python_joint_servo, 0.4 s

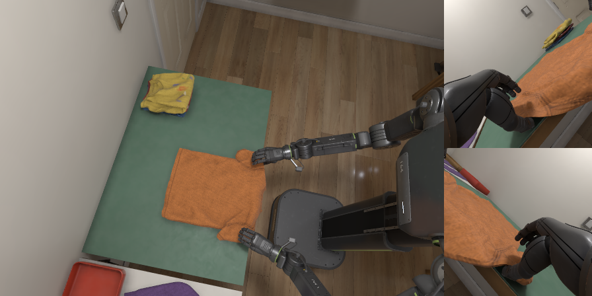R joints -10 12 -15 80 -43 8 51, 463 -133 37, 54 20 -82, 77 28 58, 50, tips 12 8 105, 17 71 105, 3 71 105, -10 71 102, -23 73 92. L joints 24 43 -85 80 -79 -41 138, 461 172 37, 55 -19 -81, -77 27 -58, 50, tips 13 -8 104, 18 -71 105, 3 -71 105, -11 -71 102, -23 -73 92. Torso joints 886. Base. Camera 624 268 1155, 1 -36 -93, -98 -20 7
right.servo_j([-0.175, 0.203, -0.266, 1.398, -0.758, 0.137, 0.882])
right.gripper.move(0.050)
right.move_thumb(0.012, 0.008, 0.105)
right.move_index(0.017, 0.071, 0.105)
right.move_middle(0.003, 0.071, 0.105)
right.move_ring(-0.010, 0.071, 0.102)
right.move_little(-0.023, 0.073, 0.092)
left.servo_j([0.417, 0.746, -1.487, 1.397, -1.380, -0.712, 2.408])
left.gripper.move(0.050)
left.move_thumb(0.013, -0.008, 0.104)
left.move_index(0.018, -0.071, 0.105)
left.move_middle(0.003, -0.071, 0.105)
left.move_ring(-0.011, -0.071, 0.102)
left.move_little(-0.023, -0.073, 0.092)
torso.move(0.886)
base.move(0.000, 0.000, 0.000)

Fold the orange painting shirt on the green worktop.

right.servo_j([-0.185, 0.186, -0.241, 1.396, -0.764, 0.163, 0.859])
left.servo_j([0.413, 0.748, -1.488, 1.398, -1.396, -0.724, 2.419])
left.move_index(0.017, -0.071, 0.105)
